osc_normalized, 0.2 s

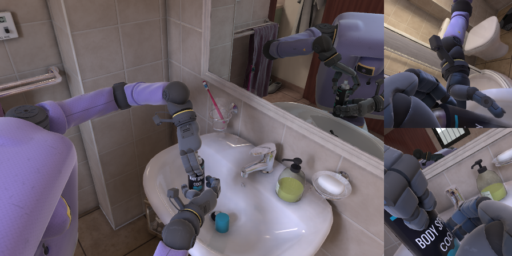R 562 167 936, -24 91 -33, 97 26 1, 55, tips 17 4 105, 26 75 107, 7 75 107. L 554 173 1000, 34 -12 -93, -2 99 -13, 38, tips 17 -10 106, 26 -64 106, 7 -64 106. Camera 524 -414 1531, 3 82 -57, 100 -3 1

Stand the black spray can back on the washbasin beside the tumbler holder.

[0.006, -0.022, 0.001, 0.000, 0.000, 0.000, -0.67, 0.000, -0.051, 0.000, 0.000, 0.054, 0.000, 0.000, 0.055, 0.000, 0.000, 0.000, 0.000, 0.000, 0.000, 0.000, 0.44, 0.000, 0.000, 0.000, 0.000, 0.000, 0.000, 0.000, 0.000, 0.000]
